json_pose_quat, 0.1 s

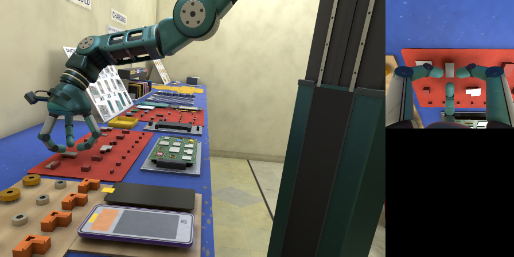R 507 -209 24, 0 0 -100, -81 -59 0, 28, tips 0 -23 137, 19 11 137, -19 11 136. Base. Camera 474 457 262, -38 -89 -25, -93 37 9
{"arm": {"position": [0.507, -0.209, 0.024], "rotation": [0.001, -0.892, 0.453, 0.002], "gripper": 0.028, "thumb": [0.000, -0.023, 0.137], "index": [0.019, 0.011, 0.137], "middle": [-0.019, 0.011, 0.136]}, "base": [0.000, 0.000, 0.000]}

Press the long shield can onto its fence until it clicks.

{"arm": {"position": [0.506, -0.210, 0.024], "rotation": [0.001, -0.891, 0.453, 0.000], "index": [0.018, 0.011, 0.136], "middle": [-0.018, 0.011, 0.136]}}
